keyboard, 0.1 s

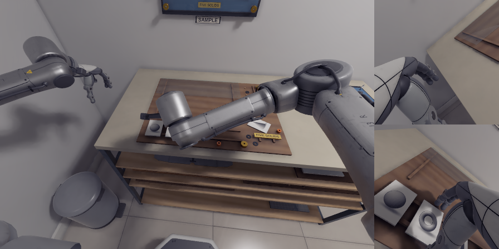R -38 484 415, 0 100 0, 10 0 99, 88, tips 10 -1 134, 26 103 136, 6 102 135, -11 43 71. L -358 415 550, 0 100 0, -21 0 -98, 89, tips 10 1 134, 26 -104 135, 7 -104 135, -11 -43 71. Base. Camera 517, 0 75 67, 100 0 0

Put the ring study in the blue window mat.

R> f1 x12 index 0 -3 0 middle 0 -1 0
